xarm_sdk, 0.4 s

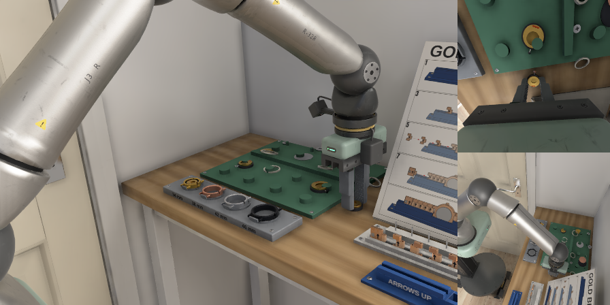R 615 -105 10, 0 0 -100, 100 -8 0, 24. Camera -36 -548 404, 61 71 -35, 73 -67 -9
arm.set_servo_cartesian([615.1, -104.7, 10.4, -179.8, 0.0, 85.2])
arm.set_gripper_position(186)

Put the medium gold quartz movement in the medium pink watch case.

arm.set_servo_cartesian([609.6, -95.9, 35.0, -179.8, 0.0, 88.4])
arm.set_gripper_position(163)
